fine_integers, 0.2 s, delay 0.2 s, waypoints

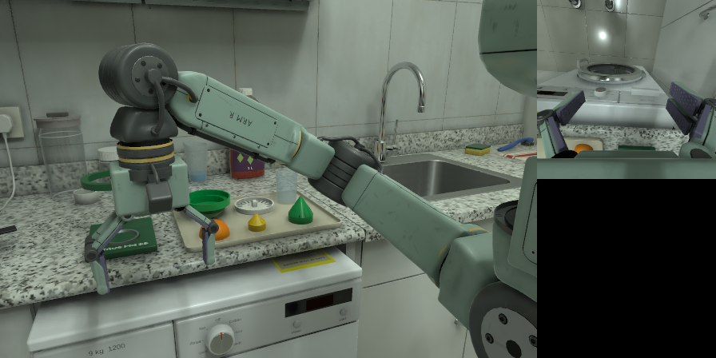R 530 305 990, 0 0 -100, 0 100 0, 120. Base. Camera 75 353 1241, 88 -40 -28, -41 -91 -1
53004,30494,99029,7,31398,-10,11994,0,0,0

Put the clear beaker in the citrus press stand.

53008,30464,99025,1,31416,7,11997,7567,-1072,-1498
